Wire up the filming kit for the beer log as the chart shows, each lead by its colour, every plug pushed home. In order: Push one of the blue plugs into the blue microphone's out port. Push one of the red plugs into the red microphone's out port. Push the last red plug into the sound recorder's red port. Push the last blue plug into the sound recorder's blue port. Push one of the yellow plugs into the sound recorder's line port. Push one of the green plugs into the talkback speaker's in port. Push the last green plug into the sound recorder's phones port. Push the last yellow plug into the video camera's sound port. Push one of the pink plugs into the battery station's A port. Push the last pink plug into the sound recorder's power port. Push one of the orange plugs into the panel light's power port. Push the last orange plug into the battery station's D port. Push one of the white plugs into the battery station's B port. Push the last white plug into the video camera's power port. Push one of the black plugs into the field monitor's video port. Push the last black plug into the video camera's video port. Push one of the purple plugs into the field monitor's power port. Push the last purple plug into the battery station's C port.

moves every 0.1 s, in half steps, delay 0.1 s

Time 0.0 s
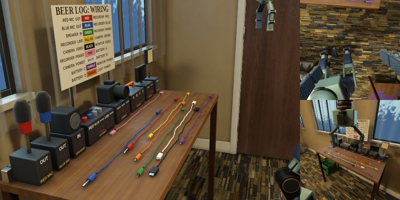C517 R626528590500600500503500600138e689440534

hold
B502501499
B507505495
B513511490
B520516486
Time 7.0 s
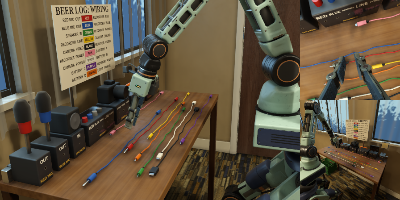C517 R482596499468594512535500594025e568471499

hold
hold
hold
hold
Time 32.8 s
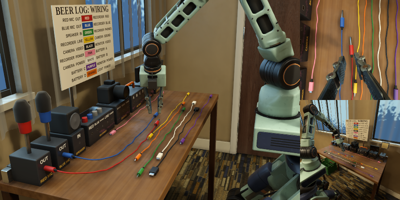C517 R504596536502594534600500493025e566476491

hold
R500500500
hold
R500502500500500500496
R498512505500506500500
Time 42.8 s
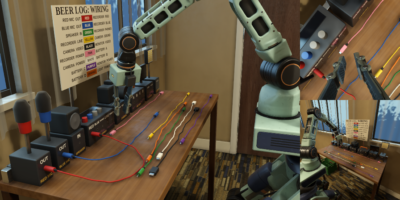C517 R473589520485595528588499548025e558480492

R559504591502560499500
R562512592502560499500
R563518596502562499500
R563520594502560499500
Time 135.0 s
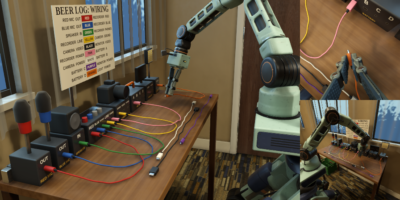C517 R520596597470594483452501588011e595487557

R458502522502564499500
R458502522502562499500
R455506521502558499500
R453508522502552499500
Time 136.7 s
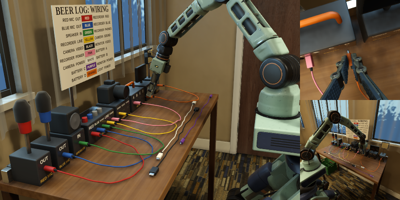C517 R498601608468594512535500594011e573488549

R489500505
R490500502
R490500502
R489500505
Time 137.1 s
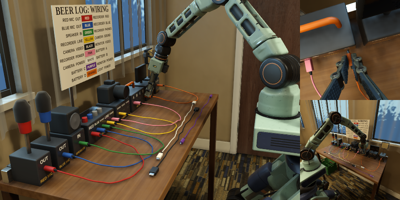C517 R496601610468594512535500594011e572490550

R489500505
R485500505
R483500506
R481500507
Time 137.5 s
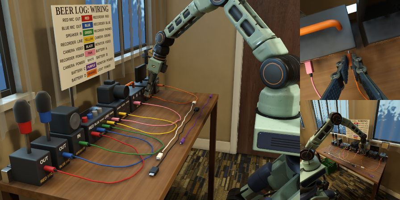C517 R495601610469594512535500594011e570491550

R477500509
R474498510
R477498507
R473498508
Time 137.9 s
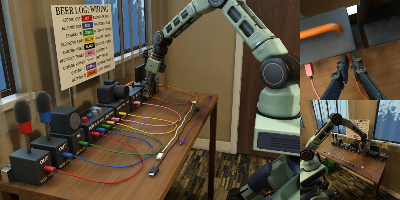C517 R493601611470595511535500594011e569493551

R498502501500500500500
hold
hold
hold
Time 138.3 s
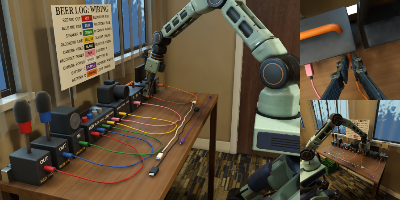C517 R493601611471595511535500594011e568493551

hold
hold
R500500500
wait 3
R500500500500500500512
hold
hold
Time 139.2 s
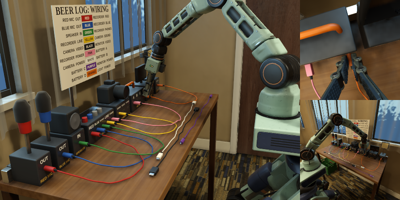C517 R493601611471595511535500594011e569493551

hold
hold
hold
R507490497500504500500
R517478494500508500504
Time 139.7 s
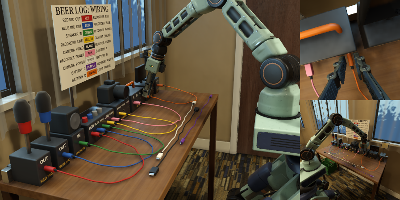C517 R493601611471595511535500594023e569493551

R531466492500518500500
R547460491500528500500
R559462490500540500500
R569470491500552500500
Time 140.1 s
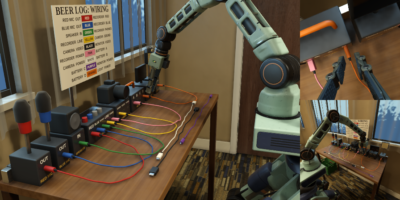C517 R500594609472595515548500588027e572486544

R573480494500558500500
R573490494500560500500
R573496496502564499500
R575498495501564497500
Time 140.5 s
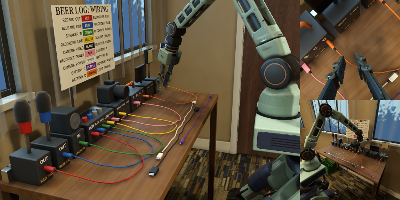C517 R516590608480594526580501560027e576478532

R577504494501564497500
R578514496502562499500
R578520496502562499500
R578522496501562497500
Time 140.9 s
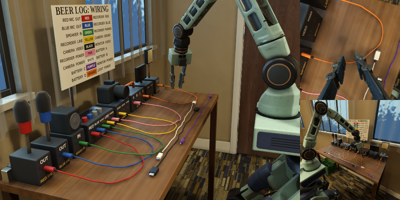C517 R533591607494594533599501516027e575475523

R571522495501556497500
R560518496502548499500
R543514497500534500500
R525510497500520500500
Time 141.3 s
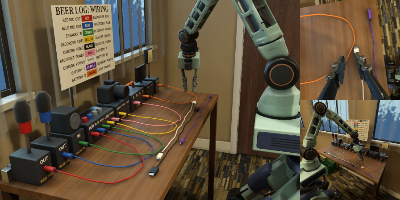C517 R548596606509594533597500474027e570476520

R513504498499510498500
hold
hold
hold
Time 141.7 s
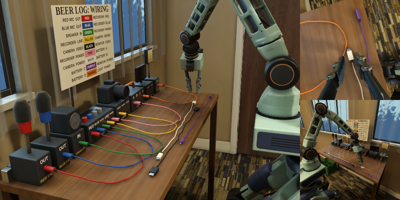C517 R552597605512594532593500465027e569477520

hold
R500516504500498500496
R500532509
R501548511500496500500
R501556511500494500500
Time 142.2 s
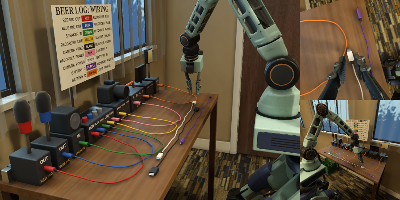C517 R552600606512594532594500465023e567478522

R502552508
R499538503
R500520500
hold
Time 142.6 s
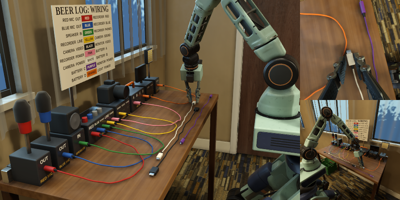C517 R552611608512594532595499468023e562483528

hold
R499500498501500502477
hold
hold
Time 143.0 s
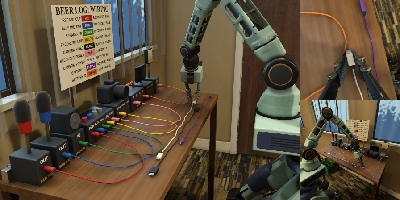C517 R552612608511594532595500468023e562483528

hold
hold
hold
hold
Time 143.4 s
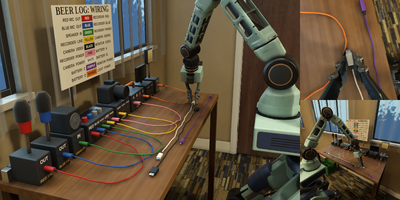C517 R552612608511594532595500468016e562483528

hold
R495490503500496500500
R487480506500490500500
R477466507500484500500
R465456510500478500500
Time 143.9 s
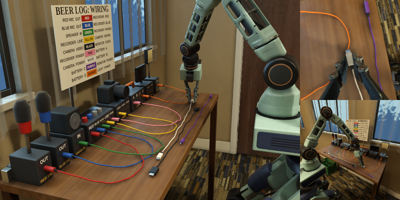C517 R550609608509594533596500473016e563482527

R448450512500466500500
R434450509499456498500
R424456507500448500500
R419468501498444501500
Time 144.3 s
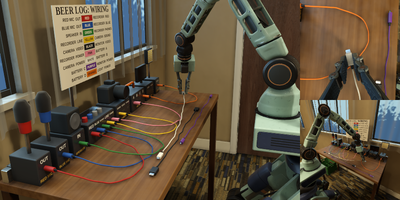C517 R537598611500594534600499501016e569479526

R416480496498440501500
R416488491501440502500
R419494483501440502500
R426500471498442501500
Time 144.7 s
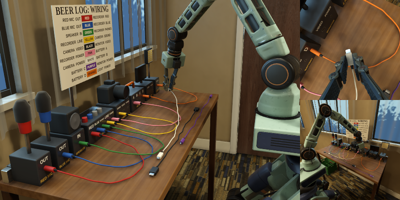C517 R519594609485594531590499545016e573478531

R431506453498442501500
R437512442499442503500
R439518438499444503500
R442524443498450501500
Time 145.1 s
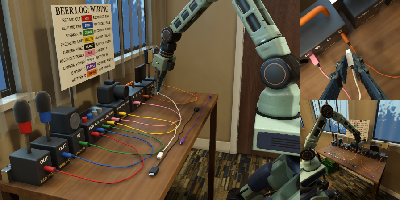C517 R504595599474594521562500579016e574479535

R451524457500462500500
R459520471500472500500
R471514485498482501500
R480512496498490501500
